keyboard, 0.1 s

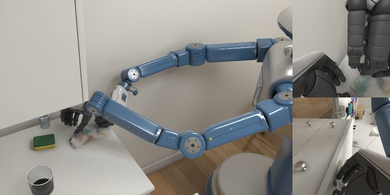R -167 1181 1277, -77 58 -26, 32 -1 -95, 31, tips 21 40 176, 30 92 178, 6 92 178, -18 93 173, -39 96 155. L -281 1172 1219, -34 93 -11, 46 7 -88, 30, tips 21 -41 176, 29 -92 178, 6 -92 177, -18 -93 173, -39 -96 155. Camera 1206, 3 62 78, 100 -5 0

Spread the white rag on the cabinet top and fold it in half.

R> r9 L> a1 r9 ring 0 -1 0
